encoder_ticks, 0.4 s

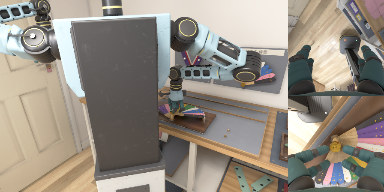R joints -32 63 -10 138 42 -83 49, 247 -275 850, 0 0 -100, 100 -5 0, 25, tips 19 -21 109, 19 20 109, -19 20 109, -19 -20 109. L joints 147 76 -126 123 -69 100 -45, 363 307 1166, 0 0 -100, 0 -100 0, 112, tips 19 66 131, 19 -66 131, -19 -66 131, -19 66 131. Torso joints 770. Base. Camera -574 8 1322, 91 -13 -40, -16 -99 -5
1688,2761,1940,3624,2523,1109,2608,25,19,-21,109,19,20,109,-19,20,109,-19,-20,109,3720,2917,619,3449,1265,3190,1533,112,19,66,131,19,-66,131,-19,-66,131,-19,66,131,770,0,0,2048

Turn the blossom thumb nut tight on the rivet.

1885,2844,1750,3598,2574,1151,1937,25,19,-21,109,19,21,109,-19,20,108,-19,-20,109,3720,2917,619,3450,1265,3191,1533,112,19,66,131,19,-66,131,-19,-66,131,-19,66,131,770,0,0,2048
